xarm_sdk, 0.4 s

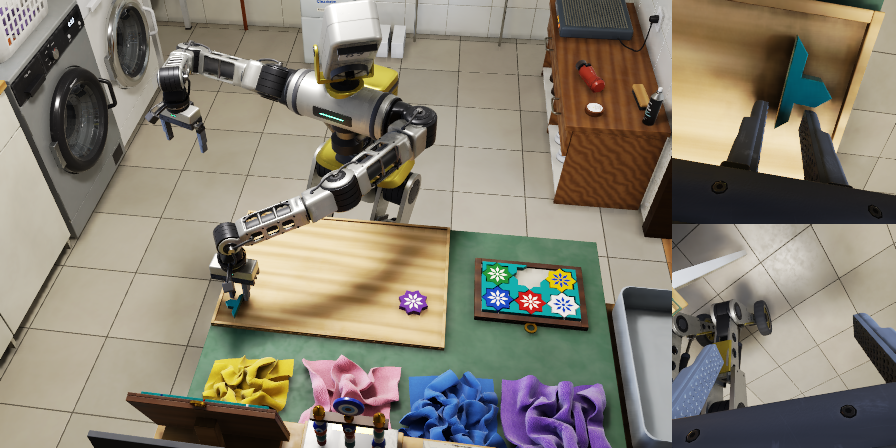R 279 -380 194, 0 0 -100, 0 -100 0, 110. L 561 -26 33, 0 0 -100, 27 -96 0, 28. Base. Camera 1359 761 1413, -59 -36 -72, -49 87 -3
right.set_servo_cartesian([279.4, -380.2, 194.4, -180.0, 0.0, -0.1])
right.set_gripper_position(850)
left.set_servo_cartesian([561.1, -26.1, 33.3, 180.0, -0.1, 16.0])
left.set_gripper_position(216)
base.move(0.0, 0.0, 0.0)

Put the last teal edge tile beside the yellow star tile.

right.set_servo_cartesian([279.5, -380.2, 194.3, -180.0, 0.0, -0.1])
left.set_servo_cartesian([561.1, -26.3, 27.0, 179.9, -0.2, 15.9])
base.move(0.0, -0.1, 0.0)
